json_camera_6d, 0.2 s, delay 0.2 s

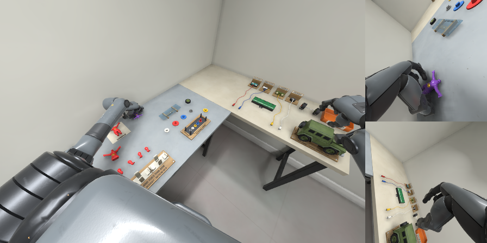R 536 -22 444, 43 25 87, -1 -96 27, 26, tips 17 17 124, 26 75 125, 6 44 74, -13 40 66. L -335 -54 877, -14 50 85, -62 63 -47, 23, tips 17 -19 108, 26 -73 109, 6 -44 75, -13 -40 67. Base. Head 25 50. Camera 645, 0 -64 -77
{"right": {"position": [0.536, -0.022, 0.444], "rotation": [-0.904, 0.123, 0.409, -0.006, -0.962, 0.274], "gripper": 0.026, "thumb": [0.017, 0.017, 0.124], "index": [0.026, 0.075, 0.125], "middle": [0.006, 0.044, 0.074], "ring": [-0.013, 0.040, 0.066]}, "left": {"position": [-0.335, -0.054, 0.877], "rotation": [0.773, 0.594, -0.223, -0.619, 0.630, -0.470], "gripper": 0.023, "thumb": [0.017, -0.019, 0.108], "index": [0.026, -0.073, 0.109], "middle": [0.006, -0.044, 0.075], "ring": [-0.013, -0.040, 0.067]}, "base": [0.000, 0.000, 0.000], "head": [0.435, 0.874]}

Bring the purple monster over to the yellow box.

{"right": {"position": [0.536, -0.022, 0.444], "rotation": [-0.904, 0.123, 0.409, -0.006, -0.962, 0.274], "gripper": 0.025, "thumb": [0.017, 0.017, 0.124], "index": [0.025, 0.075, 0.125], "middle": [0.006, 0.044, 0.074], "ring": [-0.013, 0.040, 0.066]}, "left": {"position": [-0.334, -0.051, 0.881], "rotation": [0.773, 0.594, -0.222, -0.619, 0.630, -0.469], "gripper": 0.018, "thumb": [0.017, -0.024, 0.108], "index": [0.026, -0.068, 0.109], "middle": [0.006, -0.044, 0.075], "ring": [-0.013, -0.040, 0.067]}, "base": [0.000, 0.000, 0.000], "head": [0.435, 0.874]}
